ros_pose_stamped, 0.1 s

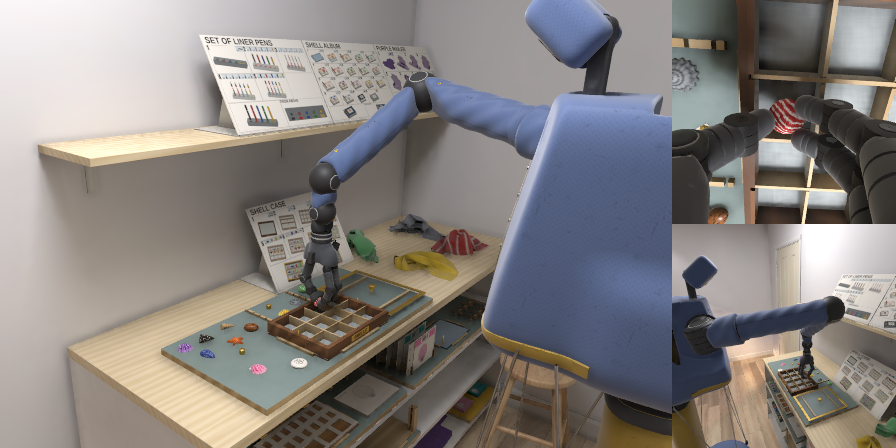R 716 -114 81, 1 1 -100, -99 11 -1, 15, tips 0 -19 177, 15 18 179, -15 18 178. Base. Camera -80 1105 772, 50 -81 -30, -85 -53 3
pose: {position: {x: 0.7157, y: -0.1139, z: 0.0814}, orientation: {x: -0.668, y: 0.744, z: 0.000, w: 0.007}}
gripper: {position: 0.0147}
thumb: {thumb_x: 0.0000, thumb_y: -0.0194, thumb_z: 0.1769}
index: {index_x: 0.0152, index_y: 0.0181, index_z: 0.1788}
middle: {middle_x: -0.0152, middle_y: 0.0176, middle_z: 0.1777}
base: {forward: 0.0000, left: 0.0000, turn_left: 0.000}

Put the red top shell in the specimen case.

pose: {position: {x: 0.7156, y: -0.1146, z: 0.0742}, orientation: {x: -0.668, y: 0.744, z: -0.001, w: 0.005}}
gripper: {position: 0.0000}
thumb: {thumb_x: 0.0000, thumb_y: -0.0154, thumb_z: 0.1757}
index: {index_x: 0.0152, index_y: 0.0133, index_z: 0.1774}
middle: {middle_x: -0.0152, middle_y: 0.0156, middle_z: 0.1762}
